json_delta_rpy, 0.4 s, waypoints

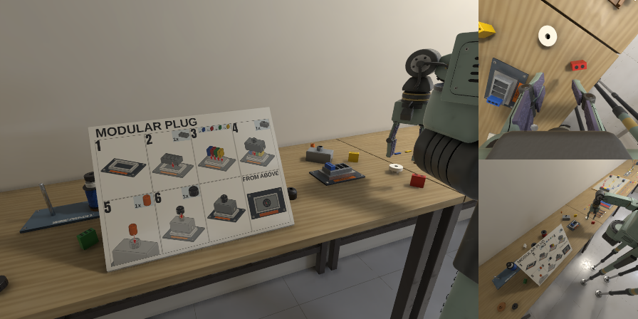R 497 -210 105, 0 1 -100, -88 -48 -1, 50. Base. Camera -10 451 390, 88 -27 -38, -31 -95 -5

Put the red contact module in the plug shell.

{"arm": {"position": {"x": -31.4, "y": -41.1, "z": -26.3}, "rotation": {"roll": -0.3, "pitch": 0.3, "yaw": 8.6}}, "base": {"forward": 0.2, "left": 0.2, "turn_left": 0.0}}
